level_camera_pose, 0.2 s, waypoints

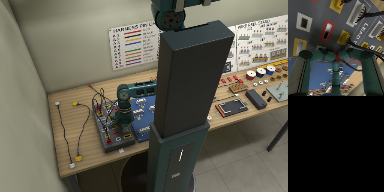R -94 1095 777, -14 95 27, -24 -29 93, 12, tips 0 -11 136, 14 8 139, -14 8 139. Base. Camera 1924, 1 75 67, 100 -2 0
R476774444486595527476471593012t500500500i500500500m500500500 B500500500

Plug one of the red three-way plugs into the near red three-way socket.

R477773443485596524475473593000i487493491m513492491
